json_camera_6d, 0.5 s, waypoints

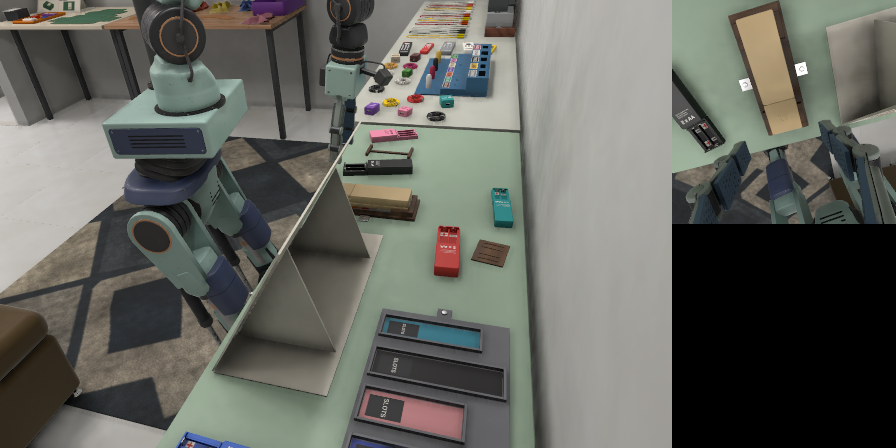R 13 -170 1029, -5 81 59, -28 55 -78, 85. Base. Camera 588, -6 -83 -56
{"arm": {"position": [0.013, -0.170, 1.029], "rotation": [0.958, 0.203, -0.200, -0.281, 0.554, -0.784], "gripper": 0.085}, "base": [0.000, 0.000, 0.000]}

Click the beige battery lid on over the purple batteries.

{"done": true}
